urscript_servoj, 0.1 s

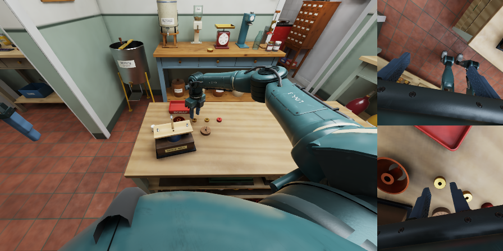R joints 87 31 -108 55 -81 71 1, 598 -277 52, 1 0 -100, 37 -93 0, 38. L joints 121 60 -104 106 -72 98 -135, 421 292 300, 0 0 -100, 0 -100 0, 110. Torso joints 398. Base. Head -23 46. Camera 103 -31 527, 64 -27 -72, -39 -92 0
servoj([1.5102, 0.5345, -1.8936, 0.9524, -1.4056, 1.2465, 0.0204]) # right
rq_move(167) # right
servoj([2.1185, 1.0501, -1.8224, 1.8484, -1.2514, 1.7169, -2.3531]) # left
rq_move(0) # left
set_torso([0.398])
set_base([0.000, 0.000, 0.0000])
set_head([-0.3979, 0.7987])

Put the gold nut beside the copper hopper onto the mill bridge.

servoj([1.4681, 0.5177, -1.8948, 0.9205, -1.4121, 1.2133, 0.0101]) # right
set_head([-0.3968, 0.7985])
